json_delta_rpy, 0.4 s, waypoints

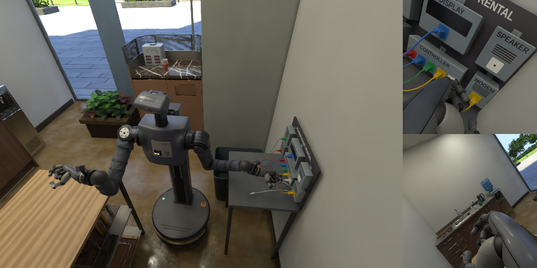R 505 -374 449, 63 -76 -16, -73 -65 23, 17, tips 17 24 106, 17 69 107, 6 43 74, -10 41 66, -21 39 60. L 138 703 140, 66 61 -44, 69 -73 3, 20, tips 16 -22 107, 17 -71 108, 6 -44 75, -10 -40 66, -22 -39 59. Base. Camera 932 411 1142, -76 -16 -63, -18 98 -3

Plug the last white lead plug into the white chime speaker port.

{"right": {"position": {"x": -0.1, "y": 0.3, "z": 0.0}, "thumb": {"thumb_x": -0.6, "thumb_y": 0.7, "thumb_z": -0.5}, "index": {"index_x": -0.6, "index_y": 0.4, "index_z": 0.0}, "middle": {"middle_x": 0.0, "middle_y": 0.0, "middle_z": -0.1}, "ring": {"ring_x": 0.0, "ring_y": 0.0, "ring_z": -0.2}, "little": {"little_x": 0.2, "little_y": -0.1, "little_z": 0.1}}, "left": {"position": {"x": -7.6, "y": -42.4, "z": -7.5}, "rotation": {"roll": -6.8, "pitch": 7.4, "yaw": -33.1}, "thumb": {"thumb_x": -0.1, "thumb_y": -0.9, "thumb_z": -0.5}, "index": {"index_x": 0.0, "index_y": -0.1, "index_z": -0.4}, "middle": {"middle_x": 0.0, "middle_y": 0.4, "middle_z": -0.4}, "ring": {"ring_x": 0.2, "ring_y": 0.0, "ring_z": 0.2}, "little": {"little_x": 0.4, "little_y": -0.1, "little_z": -0.4}}}
